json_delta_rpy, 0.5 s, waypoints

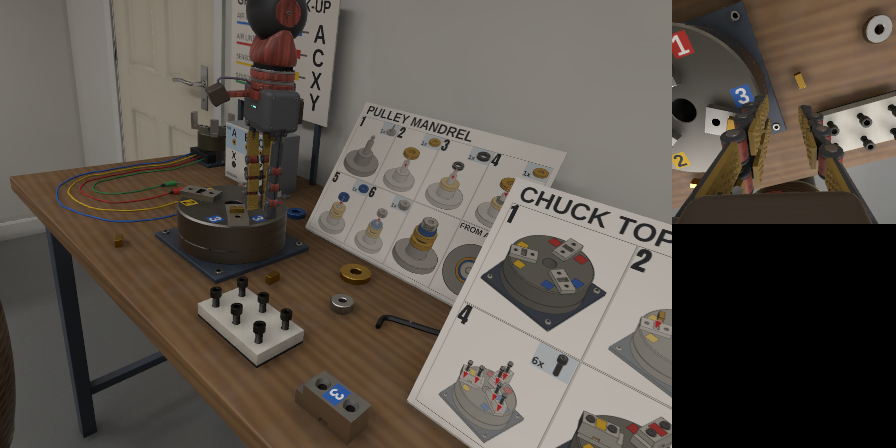R 444 -342 138, 0 1 -100, -61 -79 -1, 30. Camera -149 -656 408, 87 28 -41, 35 -93 11

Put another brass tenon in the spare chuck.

{"arm": {"position": {"x": -7.3, "y": -25.2, "z": -50.2}, "rotation": {"roll": -0.1, "pitch": 0.0, "yaw": 10.0}, "grip": 0.22}}
